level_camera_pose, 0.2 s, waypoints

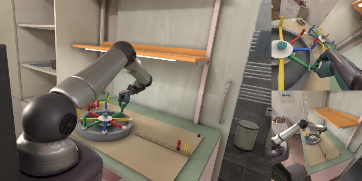R -49 382 1025, -10 99 6, -81 -11 57, 0, tips 16 41 123, 16 61 125, 7 45 62, -10 43 56, -22 42 50. Base. Camera 483, 2 26 97, 100 -8 0
R488596506490599506419489557000t500500500i500500500m500500500r500500500l500500500 B500500500

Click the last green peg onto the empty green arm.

R488599506491599505419490557000t502514495i503484495m500499501
